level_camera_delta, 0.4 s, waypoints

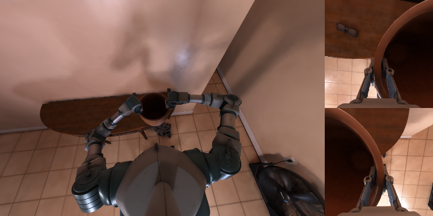R 53 764 413, -8 97 25, 98 3 19, 13. L -174 761 373, -4 97 25, 98 -1 20, 13. Base. Head -10 62. Camera 1730, 0 89 46, 100 0 0

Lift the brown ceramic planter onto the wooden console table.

R503495500502502496487 L501493498500501503487 B506554478
